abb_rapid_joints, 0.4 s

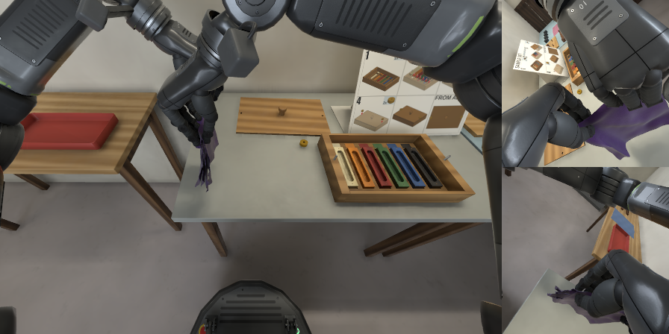R joints 120 17 -84 97 117 -62 -9, 401 102 239, -1 -1 -100, -1 100 -1, 0, tips 15 33 125, 22 48 125, 3 48 126, -13 47 122, -28 49 110. L joints 104 35 -66 83 114 -87 -35, 514 103 239, 0 0 -100, 0 100 0, 0, tips 14 -36 125, 21 -51 126, 4 -50 126, -13 -47 122, -27 -49 109. Torso joints 179. Base. Head 0 43. Camera 159 7 471, 60 -1 -80, 0 -100 1
T_ROB_R: MoveAbsJ [120.1,17.2,-84.4,96.7,116.7,-62.3,-9.1], vmax, fine, tool0;
T_ROB_R: g_MoveTo 0.1;
T_ROB_R: Set_thumb [14.9,33.0,124.6];
T_ROB_R: Set_index [21.9,47.9,124.9];
T_ROB_R: Set_middle [3.3,48.3,125.8];
T_ROB_R: Set_ring [-12.6,47.5,121.8];
T_ROB_R: Set_little [-27.8,49.4,109.5];
T_ROB_L: MoveAbsJ [104.2,34.5,-65.9,83.2,113.7,-87.3,-35.3], vmax, fine, tool0;
T_ROB_L: g_MoveTo 0.0;
T_ROB_L: Set_thumb [14.4,-35.9,124.5];
T_ROB_L: Set_index [20.8,-51.2,125.6];
T_ROB_L: Set_middle [3.6,-50.3,125.7];
T_ROB_L: Set_ring [-12.7,-47.0,122.1];
T_ROB_L: Set_little [-27.2,-49.0,109.2];
Set_torso [178.5];
Set_base [0.0,0.0,0.0];
Set_head [0.0,43.1];

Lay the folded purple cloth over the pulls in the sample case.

T_ROB_R: MoveAbsJ [120.1,17.4,-84.4,97.0,116.7,-62.2,-9.1], vmax, fine, tool0;
T_ROB_R: g_MoveTo 0.0;
T_ROB_R: Set_thumb [15.9,46.9,120.4];
T_ROB_R: Set_index [20.7,41.5,122.6];
T_ROB_R: Set_middle [4.1,43.5,123.5];
T_ROB_R: Set_ring [-12.6,47.3,121.7];
T_ROB_R: Set_little [-27.7,49.4,109.5];
T_ROB_L: MoveAbsJ [104.3,34.4,-66.0,83.2,113.7,-87.4,-35.3], vmax, fine, tool0;
T_ROB_L: Set_thumb [15.7,-48.7,120.6];
T_ROB_L: Set_index [20.1,-43.7,122.7];
T_ROB_L: Set_middle [4.1,-46.3,123.7];
T_ROB_L: Set_ring [-12.6,-46.8,122.0];
T_ROB_L: Set_little [-27.1,-49.0,109.2];
Set_base [8.7,-81.3,-0.1];
Set_head [-0.2,43.1];
